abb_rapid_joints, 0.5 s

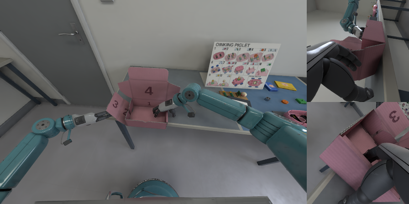R joints 64 34 -69 94 76 -59 -36, 500 -73 778, 9 -3 -100, 9 100 -3, 90, tips 15 -5 124, 21 101 125, 4 99 125. L joints 4 44 -1 102 117 -53 -117, 478 252 817, 66 -41 -63, 7 87 -49, 55, tips 15 -12 124, 21 -82 125, 4 -81 126. Torso joints 235. Base. Camera 174 -1 1285, 65 -1 -76, -2 -100 0
T_ROB_R: MoveAbsJ [64.4,33.5,-68.6,94.4,75.8,-58.9,-35.9], vmax, fine, tool0;
T_ROB_R: g_MoveTo 90.2;
T_ROB_R: Set_thumb [14.7,-5.3,124.0];
T_ROB_R: Set_index [21.4,100.6,125.0];
T_ROB_R: Set_middle [4.3,99.2,124.7];
T_ROB_L: MoveAbsJ [4.1,43.7,-0.7,101.8,117.0,-53.0,-116.7], vmax, fine, tool0;
T_ROB_L: g_MoveTo 54.6;
T_ROB_L: Set_thumb [15.3,-11.9,124.3];
T_ROB_L: Set_index [21.1,-81.8,125.3];
T_ROB_L: Set_middle [4.3,-81.2,125.8];
Set_torso [235.0];
Set_base [0.0,0.0,0.0];

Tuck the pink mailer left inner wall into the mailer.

T_ROB_R: MoveAbsJ [64.7,32.9,-69.6,93.3,75.0,-60.3,-35.2], vmax, fine, tool0;
T_ROB_R: g_MoveTo 86.9;
T_ROB_R: Set_thumb [14.8,-4.9,124.0];
T_ROB_R: Set_index [21.4,98.6,125.0];
T_ROB_R: Set_middle [4.9,94.2,126.6];
T_ROB_L: MoveAbsJ [23.7,44.8,-17.2,101.0,114.7,-56.8,-94.3], vmax, fine, tool0;
T_ROB_L: g_MoveTo 55.2;
T_ROB_L: Set_thumb [15.4,-12.2,124.3];
T_ROB_L: Set_index [20.5,-82.2,125.4];
T_ROB_L: Set_middle [3.3,-83.1,125.0];
Set_torso [233.8];
Set_base [0.0,-0.2,0.0];
